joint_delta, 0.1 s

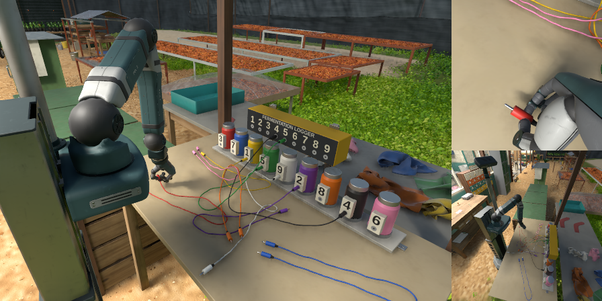R joints -50 54 130 -21 65, 270 312 888, -43 33 -84, 87 -8 -48, 0, tips 17 35 105, 19 56 108, 7 44 63. Torso joints 820. Base. Camera 5 -672 1540, 46 76 -46, 85 -52 0

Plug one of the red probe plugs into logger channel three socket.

R511491477596640499t502520488i504479485m500500500
